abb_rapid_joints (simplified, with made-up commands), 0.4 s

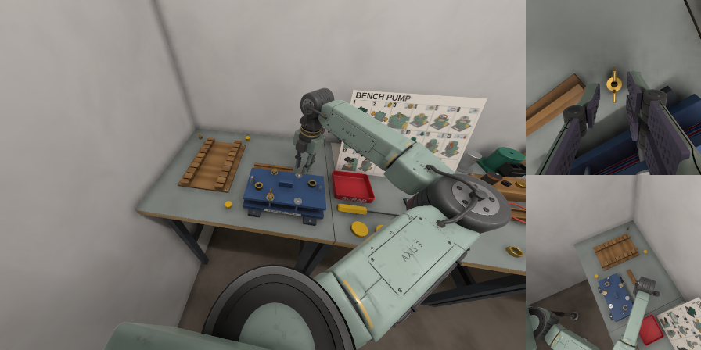R joints 57 97 -83 101 -82 95 80, 728 -57 49, 0 0 -100, -59 -81 0, 28. Torso joints 591. Base. Camera 234 13 520, 67 11 -74, 16 -99 0
MoveAbsJ [57.4,96.7,-83.2,100.9,-82.0,95.5,80.2], v10, fine, tool0;
g_MoveTo 27.7;
Set_torso [591.3];
Set_base [0.0,0.0,0.0];

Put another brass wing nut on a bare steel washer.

MoveAbsJ [57.6,94.9,-85.6,101.8,-84.2,93.4,80.6], v80, fine, tool0;
Set_base [0.1,0.0,0.0];
